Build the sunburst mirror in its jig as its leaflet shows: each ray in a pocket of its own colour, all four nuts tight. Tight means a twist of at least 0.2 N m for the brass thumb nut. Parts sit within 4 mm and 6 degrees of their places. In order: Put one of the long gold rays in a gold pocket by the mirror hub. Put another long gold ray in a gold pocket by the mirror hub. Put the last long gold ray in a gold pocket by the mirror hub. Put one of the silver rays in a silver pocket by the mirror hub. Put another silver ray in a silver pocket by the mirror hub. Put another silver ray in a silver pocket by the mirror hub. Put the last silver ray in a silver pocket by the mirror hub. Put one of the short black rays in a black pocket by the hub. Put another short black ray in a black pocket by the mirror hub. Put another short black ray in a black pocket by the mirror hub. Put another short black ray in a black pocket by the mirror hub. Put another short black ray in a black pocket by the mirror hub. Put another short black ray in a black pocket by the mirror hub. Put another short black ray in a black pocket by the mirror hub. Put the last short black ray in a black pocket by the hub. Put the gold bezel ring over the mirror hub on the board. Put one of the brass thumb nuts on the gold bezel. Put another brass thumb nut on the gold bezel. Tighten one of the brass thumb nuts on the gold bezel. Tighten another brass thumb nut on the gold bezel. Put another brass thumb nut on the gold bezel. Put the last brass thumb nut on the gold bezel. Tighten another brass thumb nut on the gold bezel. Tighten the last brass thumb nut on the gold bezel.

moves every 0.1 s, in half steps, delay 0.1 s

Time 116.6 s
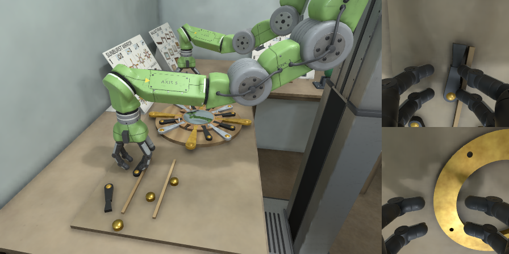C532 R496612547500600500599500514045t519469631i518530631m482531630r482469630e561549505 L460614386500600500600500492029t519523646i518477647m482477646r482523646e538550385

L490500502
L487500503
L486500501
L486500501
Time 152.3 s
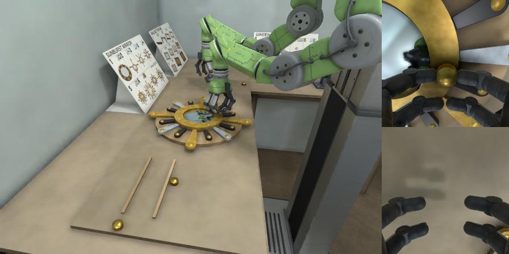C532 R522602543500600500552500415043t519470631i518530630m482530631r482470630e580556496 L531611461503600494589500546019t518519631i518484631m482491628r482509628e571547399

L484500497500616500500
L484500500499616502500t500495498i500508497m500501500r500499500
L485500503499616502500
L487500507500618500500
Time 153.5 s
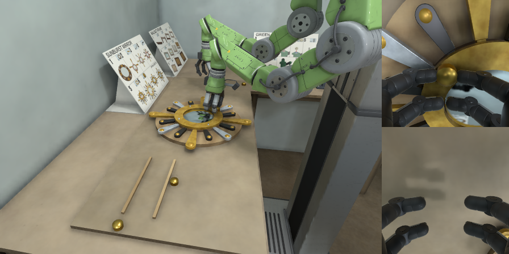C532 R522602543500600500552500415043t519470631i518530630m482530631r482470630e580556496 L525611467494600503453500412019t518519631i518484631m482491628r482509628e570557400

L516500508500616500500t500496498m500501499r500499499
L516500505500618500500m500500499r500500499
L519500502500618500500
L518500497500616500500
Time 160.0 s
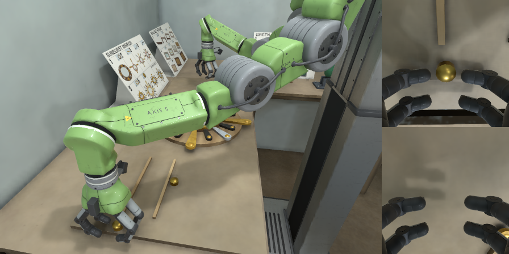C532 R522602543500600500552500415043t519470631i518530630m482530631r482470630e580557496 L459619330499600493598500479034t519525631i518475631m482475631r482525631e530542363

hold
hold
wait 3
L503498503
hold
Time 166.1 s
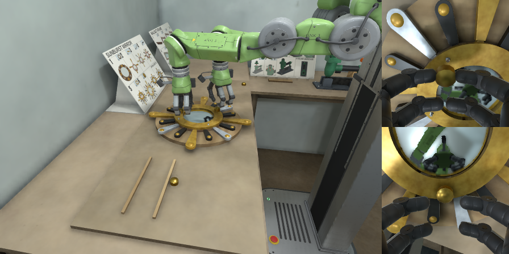C532 R532603466507600503463500593034t519475631i518525630m482524631r482476630e603547487 L496603446507600499513500599019t519518630i518482631m482491627r482509627e564530419

Li500511494
hold
hold
hold
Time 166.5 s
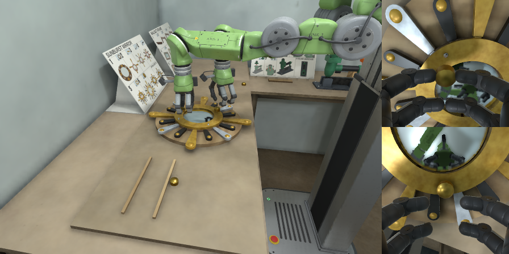C532 R534603467507600503463500593034t519475631i518525630m482524631r482476630e603547487 L497602447506600499513500599019t519518630i518482631m482492626r482508626e564530419

R502506501500488500500 L502504501500488500500
R502510504500474500500 L504508508500472500500
R499510507500458500500 L503508513500454500500e495502503
R498506509500450500500 L500504516502442501500e497508503
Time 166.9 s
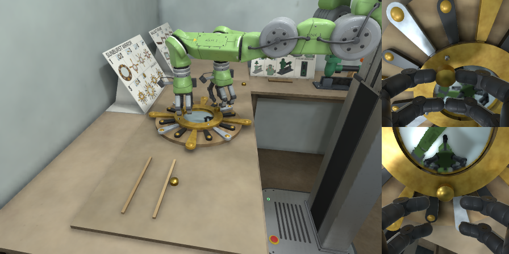C532 R533604467507600503455500589034t519475631i518525630m482524631r482476630e603547487 L497604447507600499503500600019t519518631i518482631m482492626r482508626e564530419

R499508507500456503500 L500508513502452501500e497508503
R499512504500472503500 L502510507500468500500e497504503
R500508500500486500500 L503508503
L503502500
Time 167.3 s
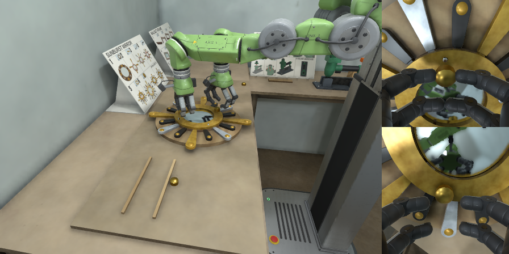C532 R532606468505600505431500572034t519475631i518525630m482524631r482476630e604547487 L497606450507600502470500596019t519518631i518482631m482492626r482508626e563531420

hold
hold
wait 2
R503502503 L494502498
R503506503 L488506496
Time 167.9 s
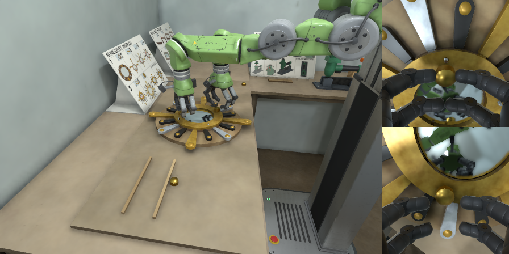C532 R532607468505600505430500571034t519475631i518525630m482524631r482476630e603547487 L497606450507600502469500595019t519518631i518482631m482492626r482508626e563531420

R504510501 L490506497
R503508500 L494508498
R503508500 L498508499
R503508500 L503508500
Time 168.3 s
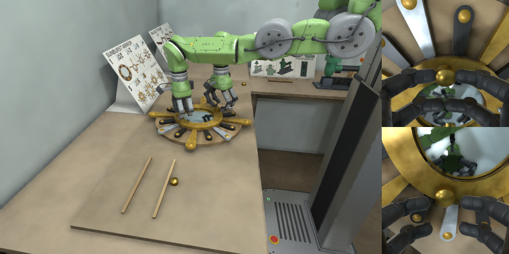C532 R533608468505600505430500571034t519475631i518525630m482524631r482476630e604548487 L494608449507600502469500595019t519518631i518482631m482492626r482508626e561531420

R503510500 L503506500500498503500
R503510500 L504506498499500502500
R502506501 L504506498500510500500
L503504497500526500500
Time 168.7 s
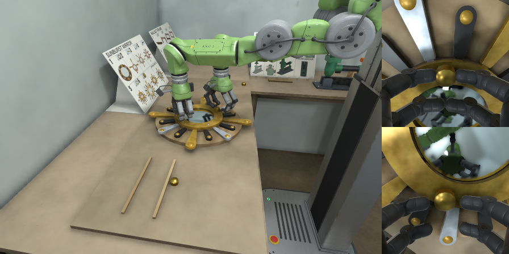C532 R533611468505600505430500571034t519475631i518525630m482524631r482476630e604548487 L494610449506600502469500595019t519518631i518482631m482492626r482508626e561532420

L503502493500550500500
L503500490500572500500
L501500486500594500500
L500500484500608500500
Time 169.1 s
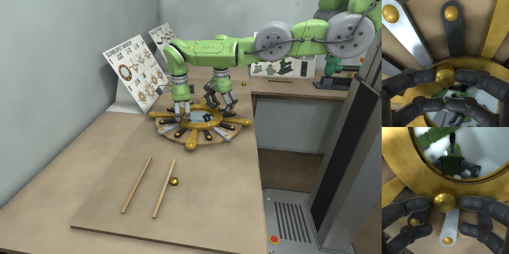C532 R533611468505600505430500571034t519475631i518525630m482524631r482476630e604548487 L495611448507600500502500600018t519517630i518482631m482492626r482508626e561533420

L495500483500616500500
L493500487497618500500
L489500488497616500500
L488500490500616500500i500512493m500501500
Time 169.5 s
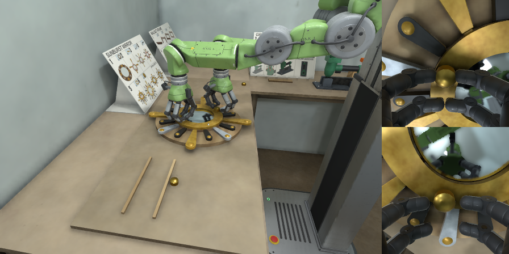C532 R533611469505600505430500571034t519475631i518525630m482524631r482476630e604548487 L493611444504600495574500568018t519517630i518483630m482492626r482508626e562536420

L487498494500616500500
L484498497500618500500
L486498501500618500500
L486498504499616502500
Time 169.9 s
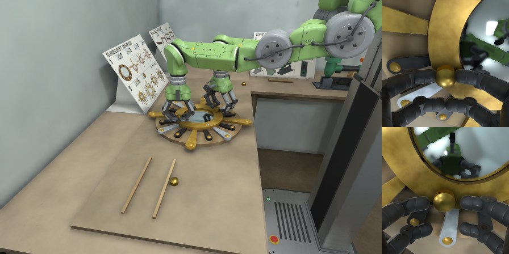C532 R533611469505600505430500571034t519475631i518525630m482524631r482476630e604548487 L490611443499600493599500490018t519517630i518483630m482492626r482508626e562538419

L488498508499616502500
L488498511500618500500i500511494m500499500
L491500514500618500500
L496498515500616500500
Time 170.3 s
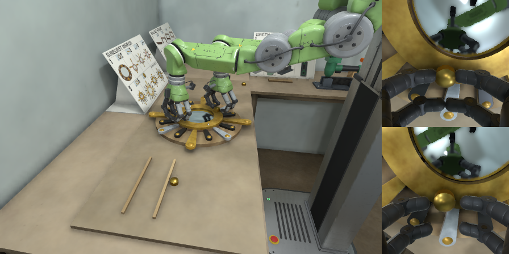C532 R533611469505600505430500571034t519475631i518525630m482524631r482476630e604548487 L487611445494600496558500419018t519517630i518483630m482492626r482508626e562541419

L499498514500616500500
L502500517500616500500
L506498515500618500500
L509498515500618500500
